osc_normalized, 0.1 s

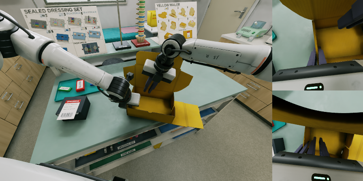R 526 37 120, 13 26 -96, 1 -96 -26, 14. L 471 124 34, 41 0 -91, 0 -100 0, 8. Base. Camera 149 17 497, 68 15 -72, 21 -98 0

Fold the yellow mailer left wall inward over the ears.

[0.012, 0.122, -0.018, 0.052, 0.030, 0.011, 0.84, 0.000, 0.000, 0.000, 0.000, 0.000, 0.000, 0.91, 0.000, 0.000, 0.000]
